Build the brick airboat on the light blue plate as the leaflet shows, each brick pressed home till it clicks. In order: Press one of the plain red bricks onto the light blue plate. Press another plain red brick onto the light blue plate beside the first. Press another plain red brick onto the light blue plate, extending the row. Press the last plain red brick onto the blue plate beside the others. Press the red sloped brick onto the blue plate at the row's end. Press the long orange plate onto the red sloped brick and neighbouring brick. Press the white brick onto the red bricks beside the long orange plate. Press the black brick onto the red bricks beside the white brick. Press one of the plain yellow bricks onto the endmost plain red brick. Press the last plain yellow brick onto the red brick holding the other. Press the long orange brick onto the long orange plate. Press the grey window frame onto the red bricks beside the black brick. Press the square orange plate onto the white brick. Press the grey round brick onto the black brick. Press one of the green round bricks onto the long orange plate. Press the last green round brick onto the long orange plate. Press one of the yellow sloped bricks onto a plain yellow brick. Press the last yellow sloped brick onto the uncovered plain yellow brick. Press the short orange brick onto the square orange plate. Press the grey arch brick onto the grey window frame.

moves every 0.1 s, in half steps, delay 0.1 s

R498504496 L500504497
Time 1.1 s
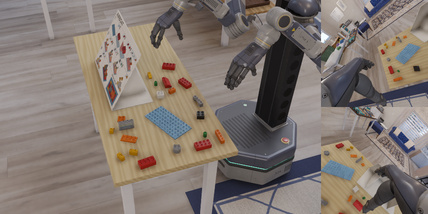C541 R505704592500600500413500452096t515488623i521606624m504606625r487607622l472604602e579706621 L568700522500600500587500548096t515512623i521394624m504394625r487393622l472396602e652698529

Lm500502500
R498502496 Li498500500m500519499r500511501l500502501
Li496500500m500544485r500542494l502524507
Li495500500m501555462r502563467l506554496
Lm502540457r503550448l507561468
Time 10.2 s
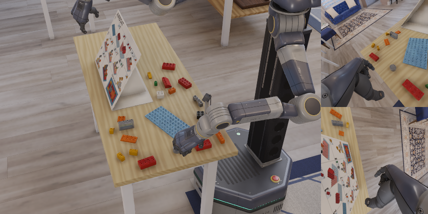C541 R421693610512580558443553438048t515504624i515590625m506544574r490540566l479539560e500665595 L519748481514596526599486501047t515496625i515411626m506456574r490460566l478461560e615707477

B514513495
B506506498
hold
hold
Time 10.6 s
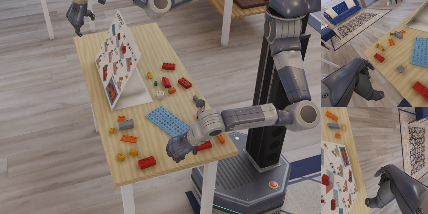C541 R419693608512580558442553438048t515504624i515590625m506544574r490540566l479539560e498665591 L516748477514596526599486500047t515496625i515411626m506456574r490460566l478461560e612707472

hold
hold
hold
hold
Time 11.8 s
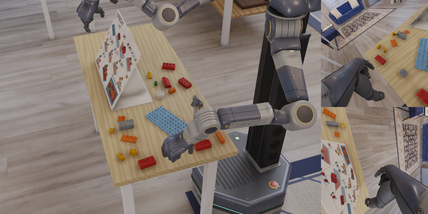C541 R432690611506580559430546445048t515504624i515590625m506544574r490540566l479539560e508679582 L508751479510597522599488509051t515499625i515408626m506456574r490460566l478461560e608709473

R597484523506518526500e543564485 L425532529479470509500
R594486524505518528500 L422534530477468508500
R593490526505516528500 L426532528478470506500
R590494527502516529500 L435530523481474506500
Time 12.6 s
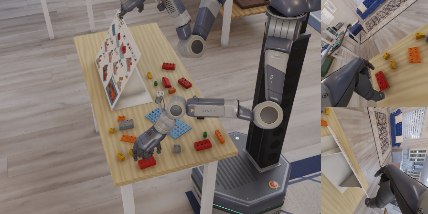C541 R469689624483578560408509463048t515504624i515590625m506544574r490540566l479539560e535709579 L482762488500600500591500541051t515499625i515408626m506456574r490460566l478461560e587713480

R566560520483506523500e566574554
R559576514478502515500e573576574
R548584504474498506500
R540584494473498499500
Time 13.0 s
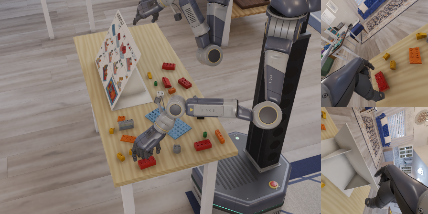C541 R480704627474584547407491464048t515504624i515590625m506544574r490540566l479539560e556726595 L483762488499600500591501541051t515499625i515408626m506456574r490460566l478461560e587714480

R531572490478498495500 L502504496
R525558488484498491500
R521550486487498491500
R518548487486498492500
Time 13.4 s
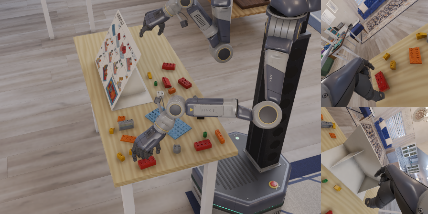C541 R485717625476591534407490464048t515504624i515590625m506544574r490540566l479539560e568733619 L482762488500600500591501541051t515499625i515408626m506456574r490460566l478461560e587714480

R520550488484498491500
R526556487481498489500
R529562484480498487500
R535572478477498483500
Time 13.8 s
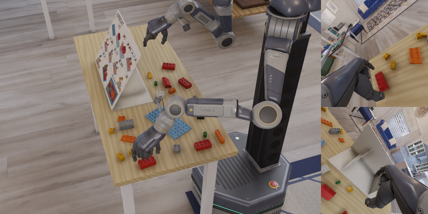C541 R490729623483596521407491464048t515504624i515590625m506544574r490540566l479539560e575729649 L482762488500600500591501541051t515499625i515408626m506456574r490460566l478461560e587714480

R539580474475498479500
R542584473474498477500
R539576474475498479500
R527548480484500487500
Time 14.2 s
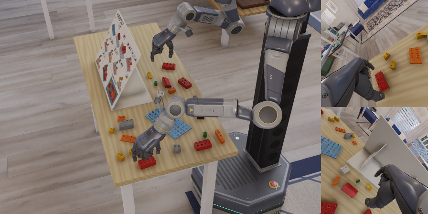C541 R498745618498600502407499463048t515504624i515590625m506544574r490540566l479539560e587721660 L483762488500600500591501541051t515499625i515408626m506456574r490460566l478461560e587714480

R512518491
R506506494
hold
hold
hold
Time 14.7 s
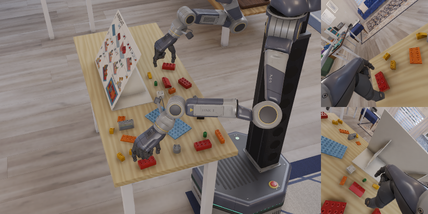C541 R499747617500600500407500464048t515504624i515590625m506544574r490540566l479539560e589720661 L482762488500600500591501541051t515499625i515408626m506456574r490460566l478461560e587714480

L505502498
L507502499
hold
L504502497
Le477490496
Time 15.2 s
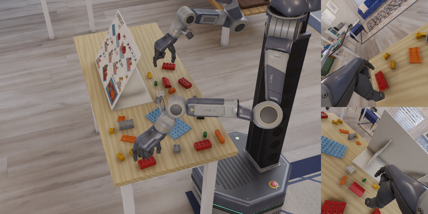C541 R499747617500600500407500464048t515504624i515590625m506544574r490540566l479539560e589721661 L483762488499600500591501541051t515499625i515408626m506456574r490460566l478461560e587714480

hold
L502506496
L501520498
L501534498
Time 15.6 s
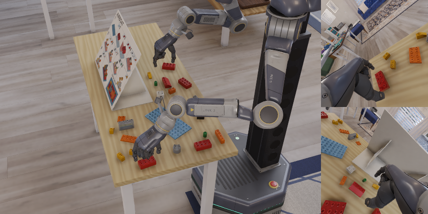C541 R499747617500600500407500464048t515504624i515590625m506544574r490540566l479539560e589721661 L483763488499600500591501541051t515499625i515408626m506456574r490460566l478461560e587713480

L502538496
L502532496
L504518497
hold
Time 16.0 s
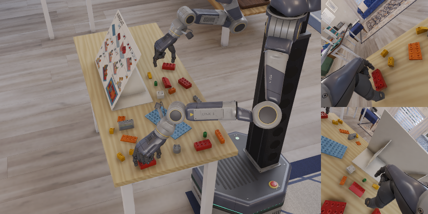C541 R499747617500600500407500464048t515504624i515590625m506544574r490540566l479539560e589721661 L483770488500600500591500541051t515499625i515408626m506456574r490460566l478461560e587715482

hold
L501502498
L498502499t500492500i500509500
L498502499t500489500i500511500
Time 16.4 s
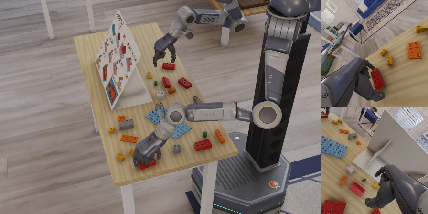C541 R499747617500600500407500464048t515504624i515590625m506544574r490540566l479539560e589721661 L483770488500600500591501541049t515497625i515410626m506456574r490460566l478461560e587715482

Lt500490500i500510500
L501502498t500498500i500503500r500500499
Lt500487499i501514499m500500497r500500498l500500498
Lt501475497i502526496r500500497l501500497
Lt502469495i503530494m500500497r500500497
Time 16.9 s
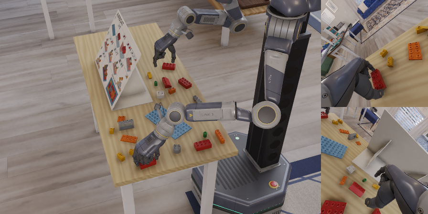C541 R499747617500600500407500464048t515504624i515590625m506544574r490540566l479539560e589721661 L482770488500600500591501541039t515491625i515417626m506456573r490460565l478461558e587715482

L504498497t502468494i503532493m500500497r500500497l501499497
L504478500t502470494i502530494m500500497r500500497
L507460508t502472495i502528495m500500497r500500497l500500498
L516458538501496498500t502475496i502526496m500500497r500500497l500500498e479496505
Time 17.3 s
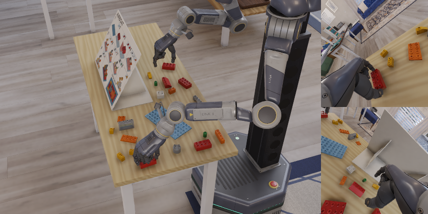C541 R499747617500600500407500464048t515504624i515590625m506544574r490540566l479539560e589721661 L483766489499600500591501541038t515490624i515418625m506456569r490460561l479460555e587714481

L527470572501492498500t502477497i503523497m500500497l500500498e479506518
L535486594500488500500t501480497i502520497m500500497r500499497l500499498e477518533
L540498602500484500500t501482498i502519498m500500497l500499498e472524542
L542502603500482500500t500483498i501518498e463522546
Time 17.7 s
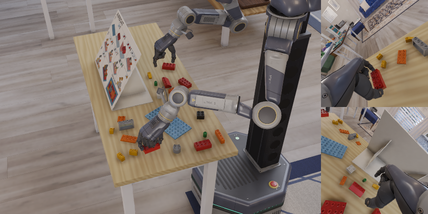C541 R499747617500600500407500464048t515504624i515590625m506544574r490540566l479539560e589720661 L488760505500600500588500547038t516490624i515417625m506456565r490459558l478459552e588719487

L541504600501482498500i501517498m500499498r500499499l500499499e455518548
L542506598501482498500t500483499e447514551
L542506598501482498500r499499499e440508551
L540506593500486500500e435504551
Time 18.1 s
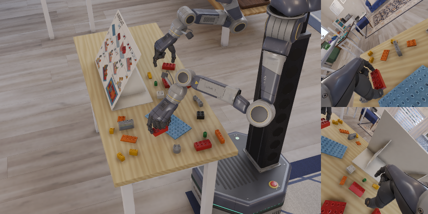C541 R499747617500600500407500464048t515504624i515590625m506544574r490540566l479539560e589721661 L497760528500600500580500559039t515491624i515418625m506455563r490458557l478458551e584723496

L536510584500488500500t501481498i502518498r500498499e436500549
L528526557501492498500t501479497i502520497
L519536528501494498500i502521497
L511528506
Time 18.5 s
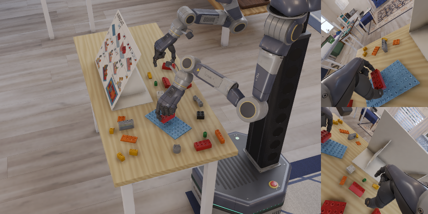C541 R499747617500600500407500464048t515504624i515590625m506544574r490540566l479539560e589721661 L503763545500600500575500566039t515490624i515418625m506455563r490457556l478458551e581725503

Li501520497
Lt501480498
Lt501481498i501519498
hold
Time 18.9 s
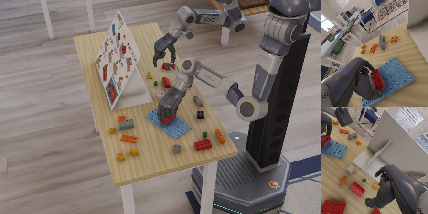C541 R499747617500600500407500464048t515504624i515590625m506544574r490540566l479539560e589721660 L503766546500600500575500567039t515491624i514418625m506455563r490457556l478458551e581726504

Lt501482498i502518498
hold
L504504493
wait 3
L506508494497500501500
L507512492496500503500
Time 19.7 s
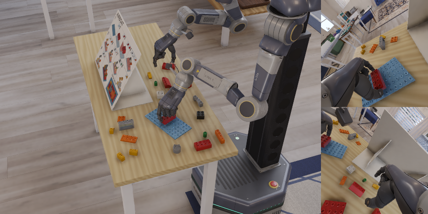C541 R499747617500600500407500464048t515504624i515590625m506544574r490540566l479539560e589721661 L503766546500600500575500567039t515490624i515417625m506455563r490457556l478458551e581726504

L508512493496500503500
L506510494
hold
L502506496
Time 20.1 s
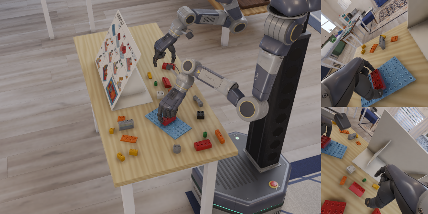C541 R499747617500600500407500464048t515504624i515590625m506544574r490540566l479539560e589721661 L503767545499600498575502567039t515490624i515417625m506455563r490457556l478458551e581726504

L503506495
L507508492
L507510492
hold
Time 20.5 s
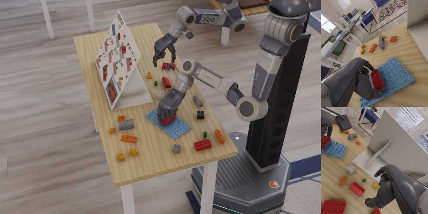C541 R499747617500600500407500464048t515504624i515590625m506544574r490540566l479539560e589721661 L503768546498600498575502567039t515490624i515417625m506455563r490457556l478458551e581726504

L507510492
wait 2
L506508494t500486499i501514499
L506506494t500495500i500505500
L507504492t500501500i500499500
Lt500502500i500498500
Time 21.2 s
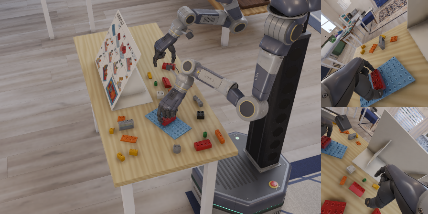C541 R499747617500600500407500464048t515504624i515590625m506544574r490540566l479539560e588721660 L503768546499600498575502567042t515492624i515416625m506455563r490457556l478458551e581726504

L506502494t500503500i500497500
L506498494t500504500i500496500
L507486495i500496500m500501505r500502504l501502502
L511474497t500501500m500502507l501503503
L525482509501500498500m500501508r500502507l500502506e460488510
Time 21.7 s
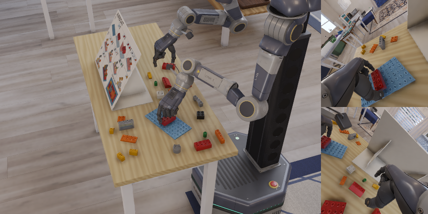C541 R499747617500600500407500464048t515504624i515590625m506544574r490540566l479539560e589721661 L503765546499600498575502567047t515496624i515412625m506456566r490458558l479460552e581726504

L537496520m500500506r500500504l500501505
R506504494 L540508522501500498500m500499504r500500502
L534512517r500500502l501500502
L524516506501500498500m500500501
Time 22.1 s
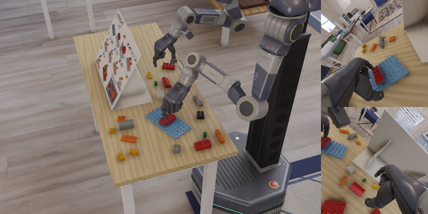C541 R500747617500600500407500464048t515504624i515590625m506544574r490540566l479539560e589720661 L509763551500600499574501567047t515496624i514411625m506456573r490459563l478461558e582727506

L511518497m500500501r500500502l500500502
L507526492501500498500r500500502
L509536491i501500500
L509536491r500501501e470494509
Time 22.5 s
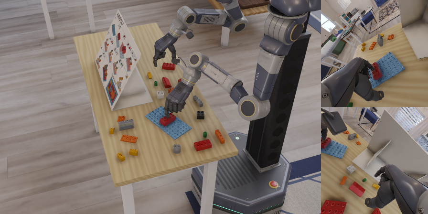C541 R500747617500600500407500464048t515504624i515590625m506544574r490540566l479539560e589720661 L511766552499600499575502567047t515496624i514411625m506456574r490459565l478461560e584727507

L509540491
L508538489i502501501
hold
L508526489
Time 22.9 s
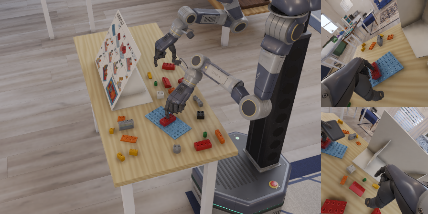C541 R500747617499600500407499464048t515504624i515590625m506544574r490540566l479539560e589720661 L511767553495600497574505567048t515496624i514409624m506456574r490460566l478461560e584727506

L508516489i503503501
L506508489i503504501
L506500489i502504501
L505494491i502504501
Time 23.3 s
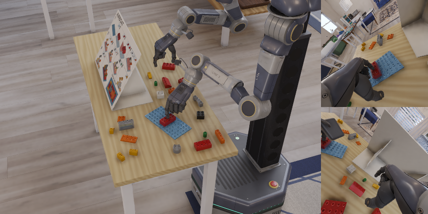C541 R500747617500600500407500464048t515504624i515590625m506544574r490540566l479539560e588721660 L511766553498600498574503567048t515496624i516409625m506456574r490460566l478461560e583727506

L505490491
L507494492i499500500
L507500492i498498499
hold
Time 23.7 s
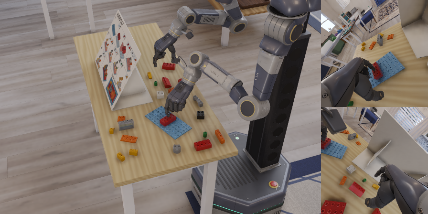C541 R499747617500600500407500464048t515504624i515590625m506544574r490540566l479539560e589721660 L511764553500600500574500567046t515496624i516413626m506456574r490460566l478461560e583727506

Li499499500
L507502488500502500500t500503500i500496500
L516492475500508500500e482492492
L525482459500516500500e497490476
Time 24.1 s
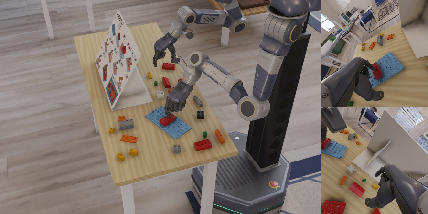C541 R499747617500600500407500464048t515504624i515590625m506544574r490540566l479539560e589721661 L512763552500600500575500566049t515497624i515409625m506456574r490460566l478461560e585727505

L527486451500526500500e506484455
L528498449499536502500e511476442
L528502445499542502500e517468432
L537502433499540502500e527456421
